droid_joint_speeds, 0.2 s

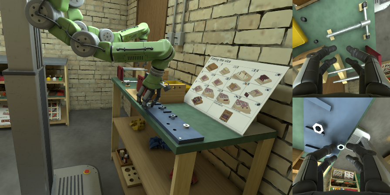R joints 18 -34 80 50 140 136 -93, 395 -251 886, -12 23 -97, -90 -44 1, 24, tips 18 -20 146, 18 20 147, -18 20 147, -18 -20 146. L joints 14 8 63 40 57 -144 23, 559 315 998, 0 0 -100, -94 34 0, 24, tips 18 20 147, 18 -20 147, -18 -20 147, -18 20 146. Torso joints 776. Base. Camera 92 -975 1153, 37 88 -29, 93 -36 8

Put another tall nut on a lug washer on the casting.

[0.00, 0.00, 0.00, 0.00, 0.00, 0.00, 0.00, 0.88, 0.000, 0.020, 0.000, 0.000, -0.018, 0.000, 0.000, -0.023, 0.002, 0.000, 0.020, 0.000, 0.00, 0.00, 0.00, 0.00, 0.00, 0.00, 0.00, 0.81, 0.000, 0.000, 0.000, 0.000, 0.000, 0.000, 0.000, 0.000, 0.000, 0.000, 0.000, 0.000, 0.000, 0.000, 0.000, 0.00]
